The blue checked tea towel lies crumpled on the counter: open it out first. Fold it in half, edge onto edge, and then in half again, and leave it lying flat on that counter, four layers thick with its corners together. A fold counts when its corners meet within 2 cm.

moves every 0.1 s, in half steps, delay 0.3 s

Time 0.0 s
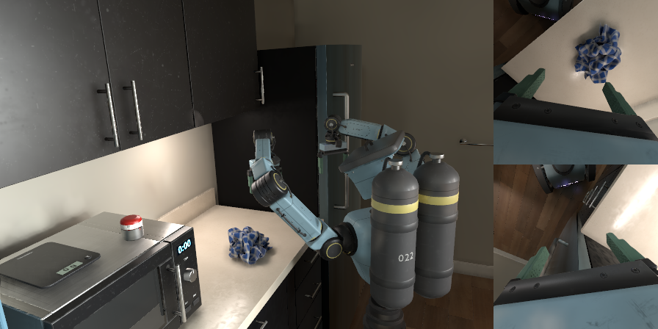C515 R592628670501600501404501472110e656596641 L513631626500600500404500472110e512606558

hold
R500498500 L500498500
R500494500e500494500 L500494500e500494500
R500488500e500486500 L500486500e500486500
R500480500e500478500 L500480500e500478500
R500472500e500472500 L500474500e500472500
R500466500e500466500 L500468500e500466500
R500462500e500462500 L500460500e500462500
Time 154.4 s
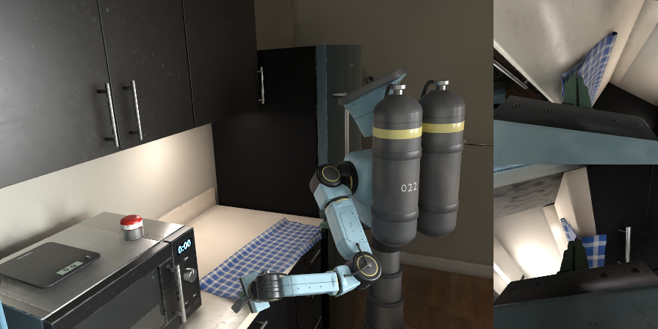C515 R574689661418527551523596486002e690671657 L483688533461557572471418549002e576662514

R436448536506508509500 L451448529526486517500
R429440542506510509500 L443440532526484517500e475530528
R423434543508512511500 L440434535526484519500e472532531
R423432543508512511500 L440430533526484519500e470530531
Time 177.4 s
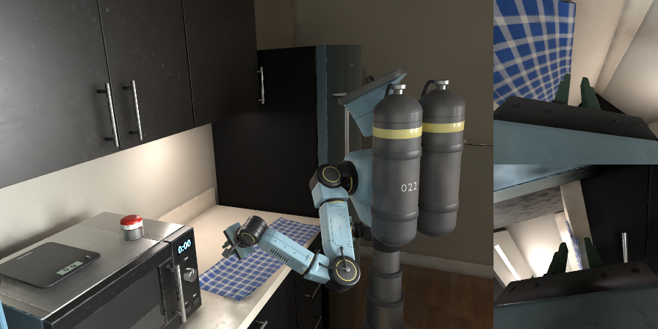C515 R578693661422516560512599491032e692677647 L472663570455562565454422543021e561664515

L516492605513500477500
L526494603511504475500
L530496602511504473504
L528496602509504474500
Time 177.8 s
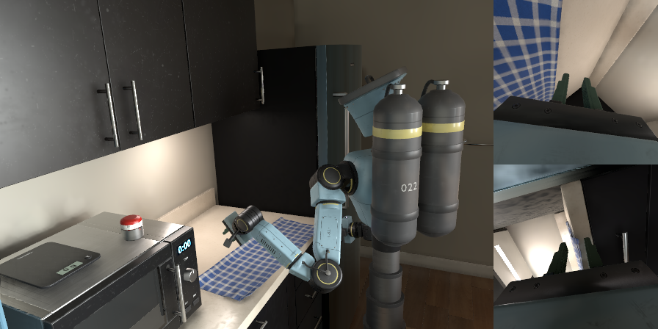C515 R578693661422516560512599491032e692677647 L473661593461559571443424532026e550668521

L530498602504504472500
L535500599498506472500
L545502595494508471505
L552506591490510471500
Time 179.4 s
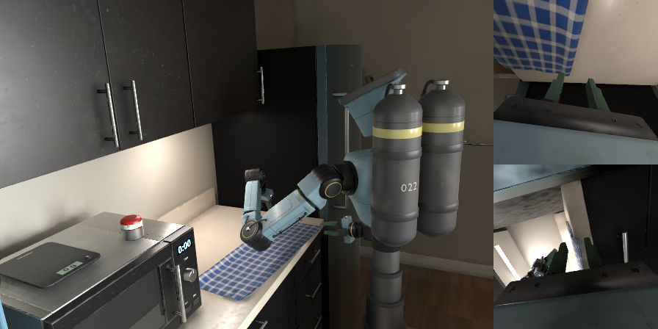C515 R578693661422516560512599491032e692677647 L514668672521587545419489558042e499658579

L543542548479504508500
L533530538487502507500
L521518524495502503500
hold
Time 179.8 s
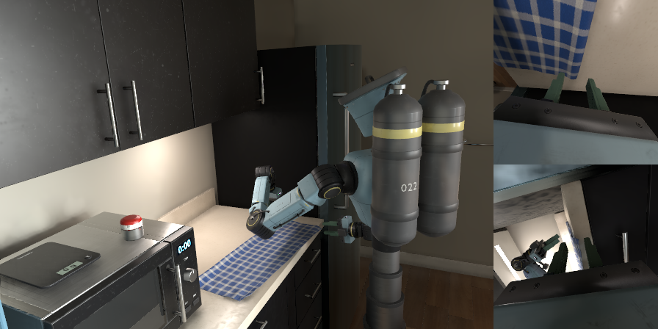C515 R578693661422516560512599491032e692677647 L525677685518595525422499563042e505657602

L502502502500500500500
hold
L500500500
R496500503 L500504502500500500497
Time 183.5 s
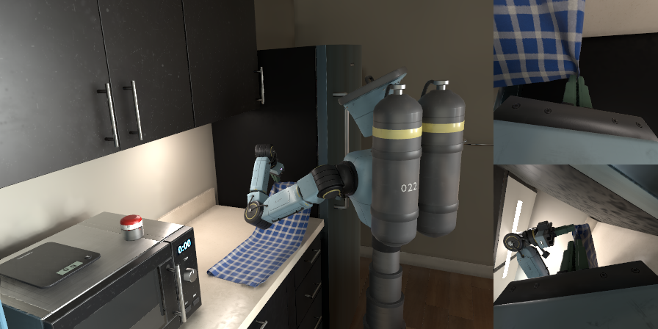C515 R567639670421495561537576553002e674656672 L529638693527577558426478563002e504650609

R501402512537504492500e486428530 L498402509526508507500
R500404510535504493500e490424529 L500404508526508507500
R502408510533506493500e490428522 L500408508524506507500
R502414508532508495500e492434518 L500412508522506510500
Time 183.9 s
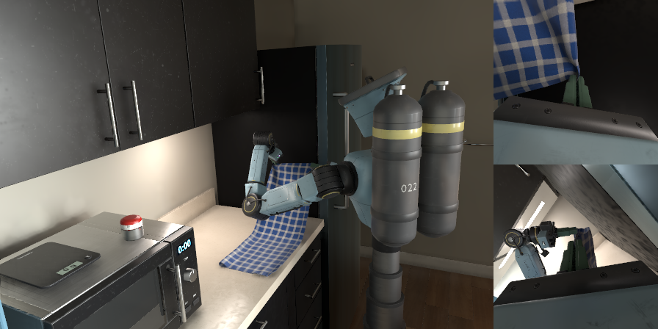C515 R567618672422484560543556571002e670643680 L529617694527565571431463561002e502643614

R501424506528506496500 L499424506520506508500
R501436506524506497500 L501438506516504507500
R501452504518504498500 L501454504511502506500
R502468502512504499500 L501468504509502504500
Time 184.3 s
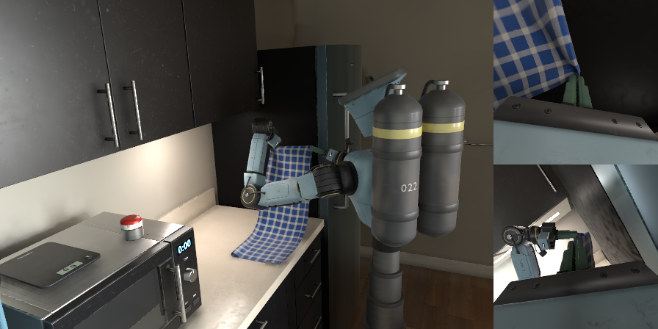C515 R567598674424473559549535580002e668627685 L529597696528554579436448557002e502635619

R502484502 L498484502
hold
hold
hold
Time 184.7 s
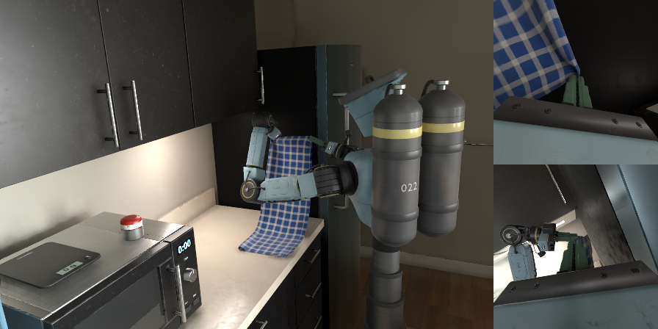C515 R567589675425467557552525582002e668619687 L529588697528549583439442554002e502629621

hold
hold
L500500500
hold
hold
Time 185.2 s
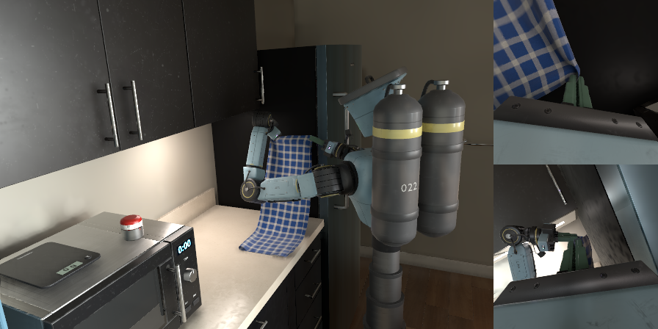C515 R567589675425467557552525582002e668619687 L529588697528548583439442554002e502629622

R503490504506504499500 L502490502506500499500
R504478507510506498500 L503480505514500497500
R506468509511508496500 L504470509520500496500
R506464509511510496500 L504464509523500493500
R506468507512510498500 L506466507521500494500
R505476505510508498500 L504476507515500495500
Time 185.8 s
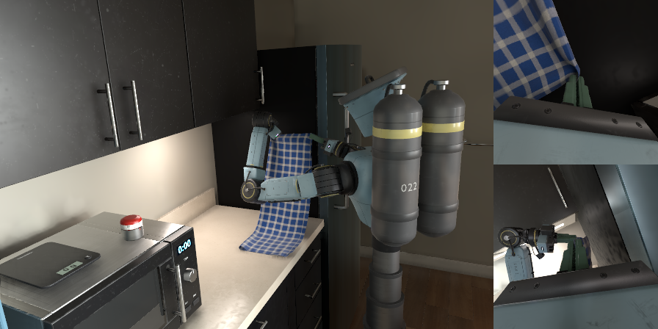C515 R568586676426465558555521581002e668617687 L529585697528543586438440550002e502630622

R503486504506504499500 L501488506510500498500
hold
L500500500
hold
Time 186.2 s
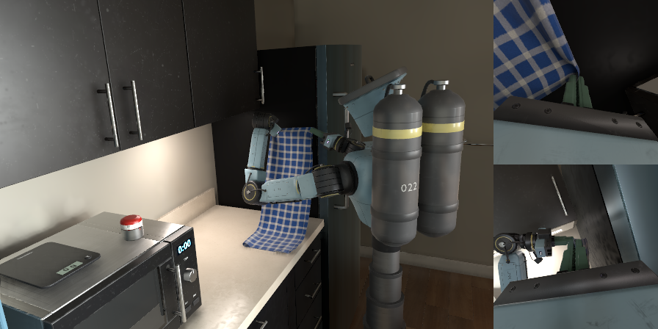C515 R569580678429463560560513579002e667612688 L530579699530530591436436542002e503632623

hold
hold
hold
hold
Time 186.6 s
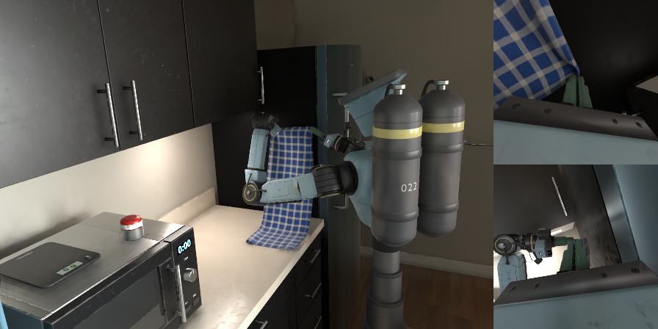C515 R568580678429463560560513579002e667611688 L530579699530529591436436542002e503632622

hold
hold
hold
hold
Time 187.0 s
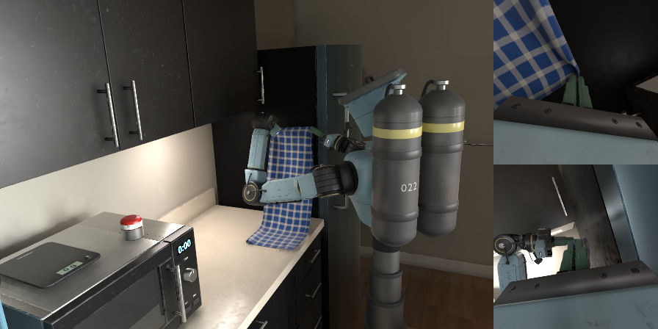C515 R568580678429463560560513579002e667611688 L530579699530529591436436542002e503632622

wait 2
R497512496501500496500 L498512498
R495526495502500491500 L497526495498500502500
R494544493503498485500 L496544493499502504500e500534482
R494560491505498476500 L494560491497504505500e501546473
R494576489508496470500 L494576489495504503500e500554463
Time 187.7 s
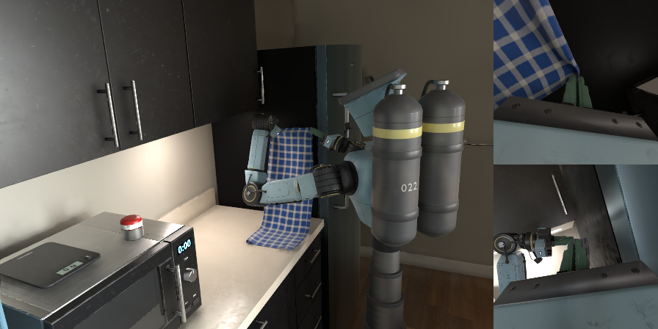C515 R568581678429463560560512579002e667611688 L530580699530529591436436542002e503633622

R491584488511494467500 L491584486495504503500
R490586482513492467500 L490586480495504503500
R487584476513490467500 L486586474493504504500
R483580469514486468500e500494500 L481582469493502506500
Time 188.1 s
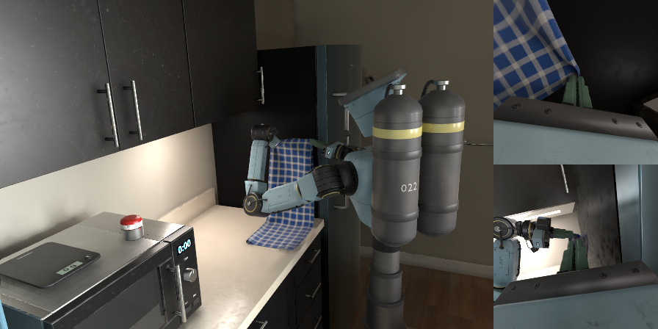C515 R567593676423473557560499580002e670613688 L529592697531532589438435545002e503642616

R480576461517484472500e492494500 L478576464493502506500
R476572456519482474500e481492498 L474572456493502506500
R474570452519482474500e473492498 L473570450491502506500
R471568449519480475500e471500496 L473568449491502506500
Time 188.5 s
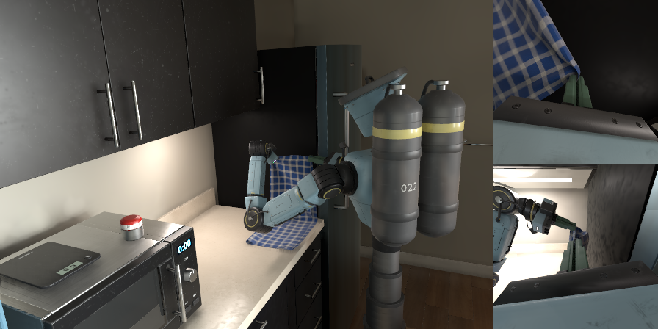C515 R563613670413489548549474583002e671613688 L525613691533538587442436550002e503653604

R471568449520480477500e468500494 L471566451491500506500e508526433
R473568449520478479500e466498495 L471568451491500506500e511526434
R473570449520478479500e464500493 L471572449489502506500e513526436
R473566450521478481500 L471566449489502506500
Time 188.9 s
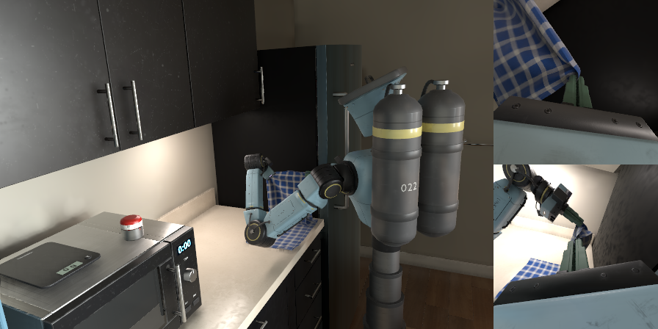C515 R558627661407498536533457584002e666613687 L521626681532543584445437554002e503661588

R473568450521478483500 L473568450489502504500
R474570452523478483500 L474572452488502502500
R476570454523478485500 L474572454488502502500
R477568458520480488500 L477568458489504504500
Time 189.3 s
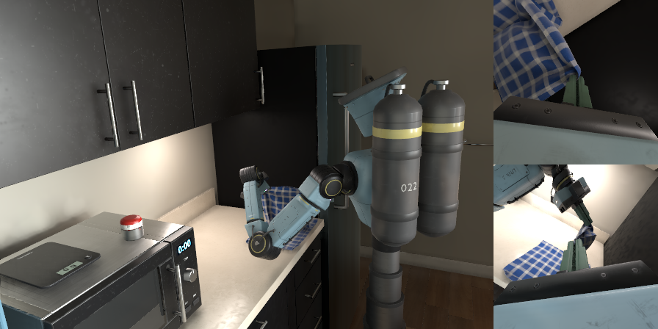C515 R551643649402509519510439578002e658613686 L514642669531551580448439559002e506666574

R480562463516482490500 L480562463489504504500
R486546472513486493500 L484548473491504504500
R492530481507492496500 L490530482493502504500
R496514491 L496514491
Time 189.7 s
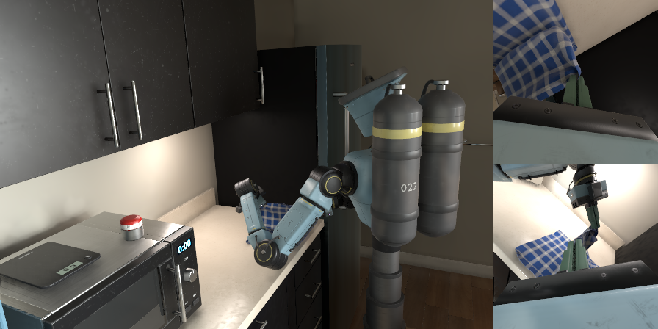C515 R546659639402517506492426567002e649616683 L508657660531559575451443565002e511669562

L498504498498500500500
hold
hold
hold
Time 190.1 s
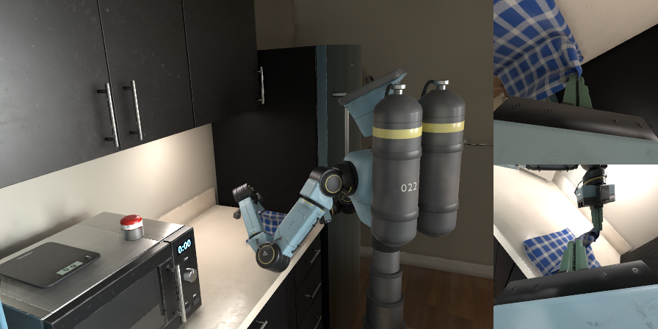C515 R544664635402518502487424563002e645618681 L507663656531562572453445568002e512669558

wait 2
R504484507496502501500 L504484507504500499500
R509468514492508502500 L508466517508498498500
R514450526486514503500 L514444528511496496500
R517436533483520506500 L518430535513496495500
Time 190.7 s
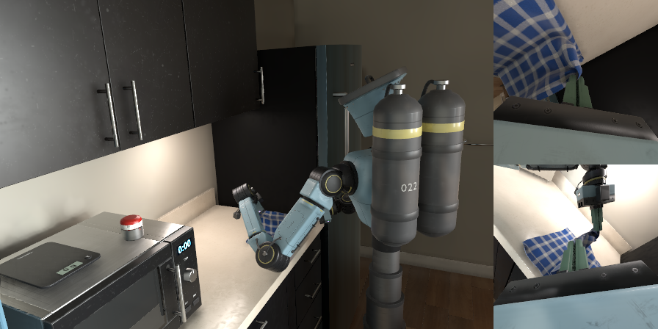C515 R544664636402519502487424564002e645618681 L506663657531562572452445568002e512669558

R521428541478522513500 L521424543513498495500
R523426542477524515500 L524422544513498495500e481490557
R524426546477524517500 L526420548513496495500
R524426548477524519500 L527420550511496494500
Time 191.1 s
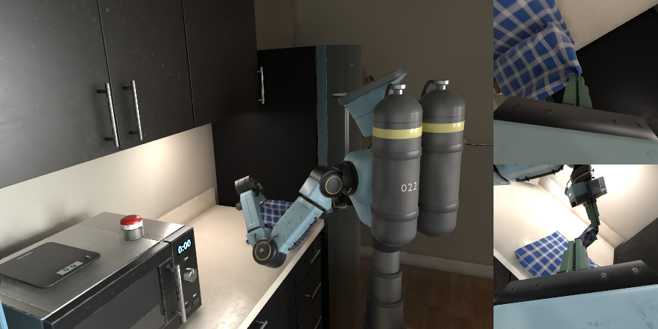C515 R547652642402516511497431572002e649614683 L510650663531555578449441562002e510668563

R525426550480522521500 L527420551509496494500
R527428550480522521500 L528420553509496494500
R527428550480520523500 L530420557509496494500
R525430550482520522500e530496506 L530420557511496496500
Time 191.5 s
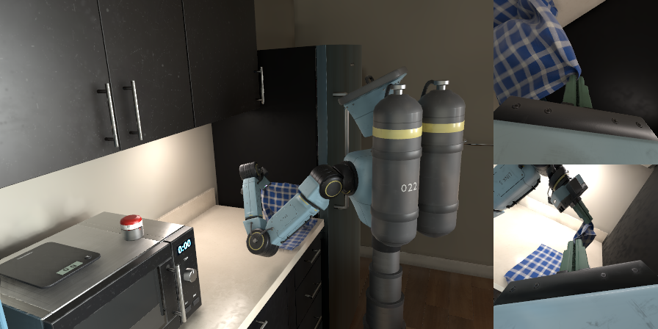C515 R553636652404506526519446582002e657613686 L515633673532547582445438556002e505664576

R525430550485520524500e521490504 L530420557511496496500
R524432546485520524500e519494504 L530422555509496494500
R523438542486518521500 L530430553505496495500
R521444541490518519500 L530434553505496495500
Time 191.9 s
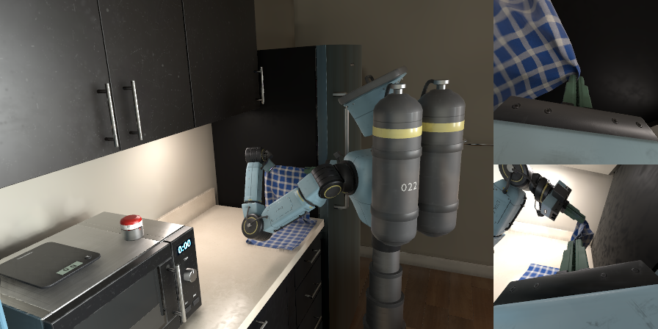C515 R557622661408497539536460584002e665612687 L521618684531541586442437551002e501656592

R518458539491514516500 L532452557507496496500
R514470538493512514500 L532468557
R512498528495510507500 L526504546
R508522517500508498500 L516538529500500500500
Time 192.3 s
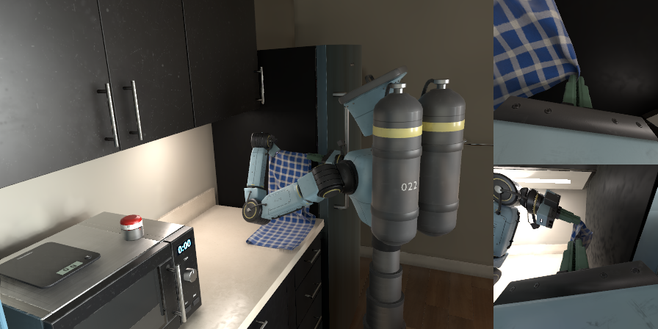C515 R563607672416487553554477581002e668611688 L528601697530535589437437546002e502647609

R504536507 L506556511498500500500
R500538502503502493500 L502556502
R502532500503502493500 L500544498498500500500
R502522498 L500532498
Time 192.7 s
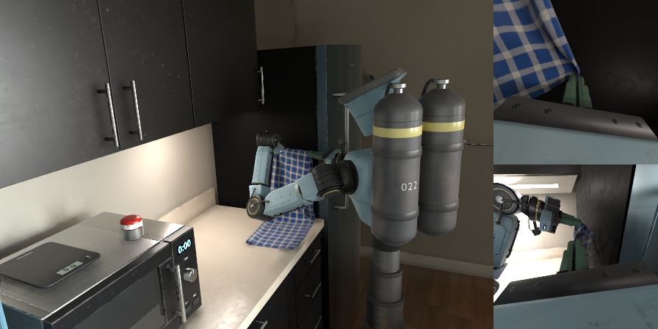C515 R565607677420486558560482578002e670613688 L533602705530534589437437545002e506646616

R500512498502500498500 L500516498498500500500
hold
R500500500500500500500
hold
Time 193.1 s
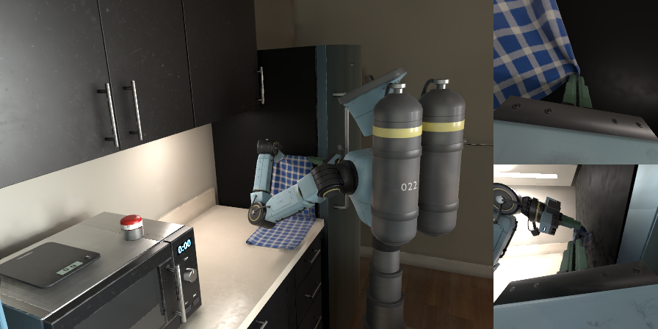C515 R565614677420488559560478577002e670616688 L533612706530535589437437546002e507652612

hold
hold
hold
hold
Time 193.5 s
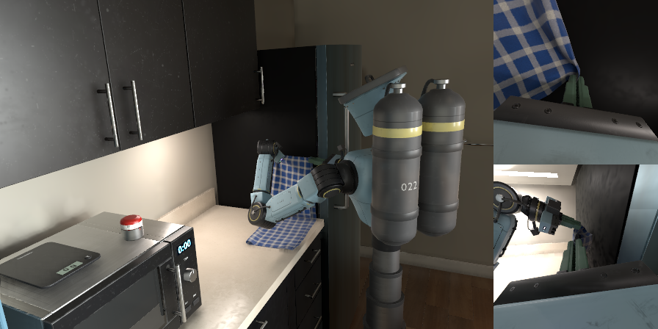C515 R565614677420488559560478577002e670616688 L533613705530536589437438546002e507652612

hold
hold
hold
hold
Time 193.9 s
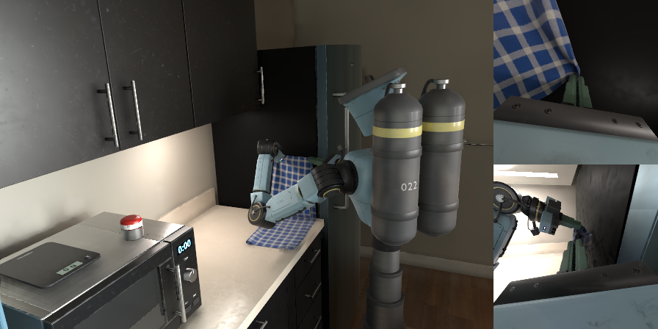C515 R565614677420488559560478577002e670616688 L533613705530536589437438546002e507652612

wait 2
R496502493500496498500 L492502489
R490506484501492494500 L481504475
R486510474504490491500 L471508457500502502500
R483516469508488488500 L464514444497504505500
R482526463509484486500 L457524433495506505500
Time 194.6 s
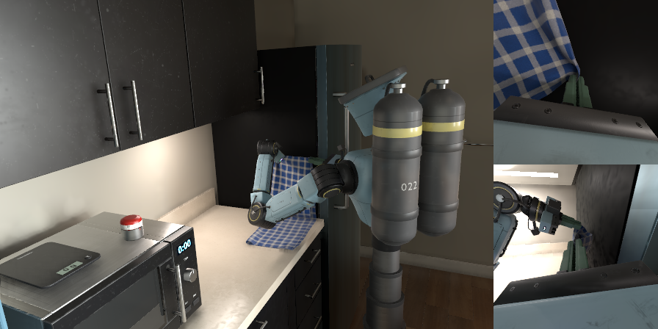C515 R565615677419488558559477578002e670616688 L533613705530536589437437546002e507652611

R481534459510480481500 L456536428493506508500e476516427
R478544456514476479500 L458548427493506508500
R476552454516476480500 L463558430491504506500
R476558452518476480500 L466564438489502506500
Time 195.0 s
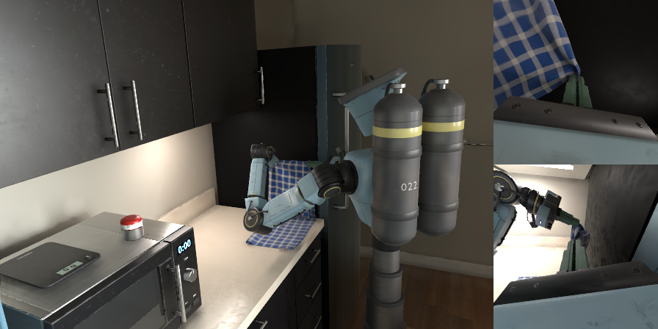C515 R562618670414493550549469581002e668614688 L525616693531538587440437549002e502654599

R477564450520476479500e472488496 L470570443489500506500
R477566450523478481500e464492493 L472570447487500507500
R477568450523478481500e466504493 L475570450487500505500
R478568452523478481500e466502493 L476568452487502505500
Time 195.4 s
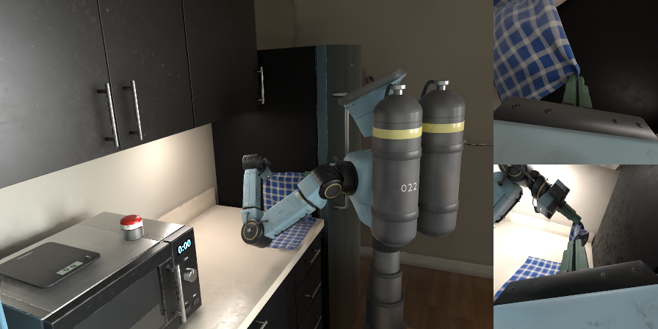C515 R557629660406502534529453583002e665613687 L518628678532545583445437555002e500659582

R478568454521476483500e465502491 L476570452487504505500
R478568454521478485500e459502488 L476570454485504507500
R480566455520480488500e458508486 L479570457487504507500
R482562461518482490500e465516487 L482566463488502502500
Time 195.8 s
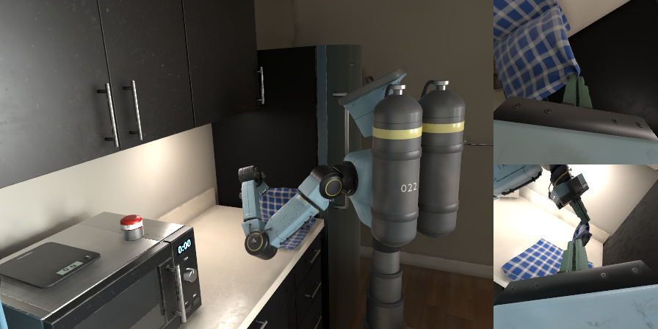C515 R551644649402511519508437577002e657613686 L512643667530553579447440561002e504663568

R483554467515484493500 L483556469488502501500
R487540476509488496500 L487540478490502502500
R492524483506494499500 L491524486495500503500
R498510492502496500500
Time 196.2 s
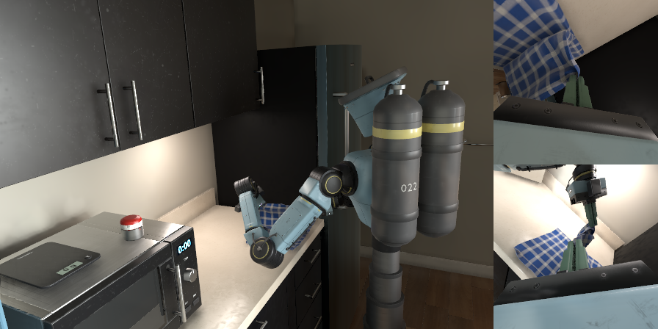C515 R547658640402518506491426566002e649615683 L508657658530561573451445567002e508666558

R500504498 L500502498
hold
hold
hold
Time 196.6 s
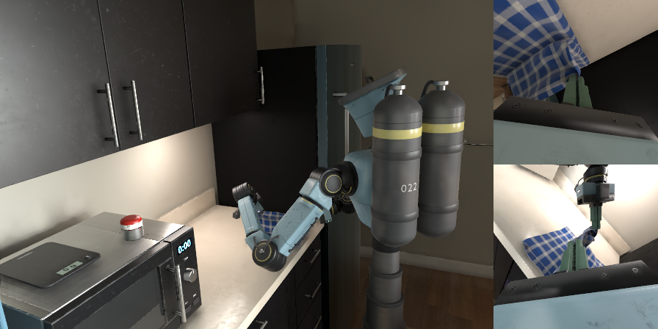C515 R545664636402519501485423562002e646618681 L506663655530565570452447570002e509666555

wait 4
R494510489502498498500 L494510491
R487524478503496495500 L488522482
R480540465505496495500 L481532469498500498500
R477548458507494492500 L477540460496498499500
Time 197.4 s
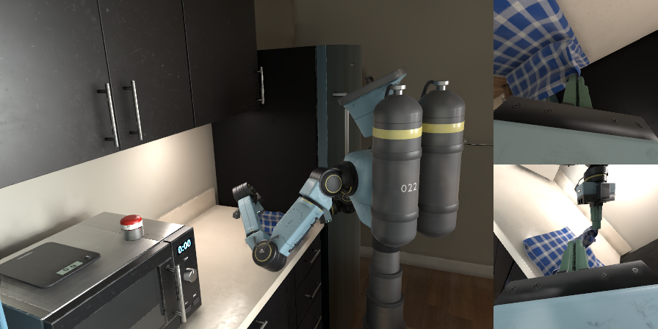C515 R545664636402519500485423562002e646618681 L506663655530565570452447570002e509666555

R474552452507494492500e465546471 L474542454496500499500
R473552450506494491500e477562470 L474542452498500498500
R474546456507494492500e484560471 L474536456497500496500
R480538461505494493500e486548474 L480530463497498496500
